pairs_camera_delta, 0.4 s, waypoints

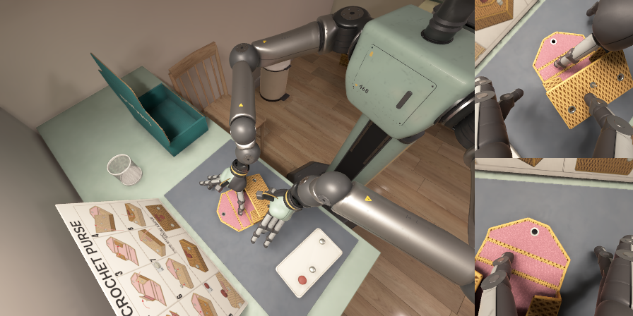R -46 150 804, -33 72 61, -77 -58 27, 126, tips 0 -76 144, 23 101 130, 0 74 147, -23 101 130. L 84 181 723, -45 43 78, 19 -81 55, 100, tips 0 60 145, 23 -99 133, 0 -58 147, -23 -99 133. Base. Camera 801, -6 -51 -86

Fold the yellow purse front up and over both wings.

R: position x=+1 y=+2 z=+5 rotation rx=+0.5 ry=-1.3 rz=+0.0 thumb thumb_x=+0 thumb_y=+4 thumb_z=+1 index index_x=+0 index_y=+2 index_z=-2 middle middle_x=+0 middle_y=+0 middle_z=+0 ring ring_x=+0 ring_y=+2 ring_z=-2 | L: position x=+41 y=-7 z=+25 rotation rx=+0.4 ry=+0.0 rz=-0.1 thumb thumb_x=+0 thumb_y=+0 thumb_z=+1 index index_x=+0 index_y=-4 index_z=-4 middle middle_x=+0 middle_y=+0 middle_z=+0 ring ring_x=+0 ring_y=-4 ring_z=-4 | base forward=+0 left=+1 turn_left=+0.0
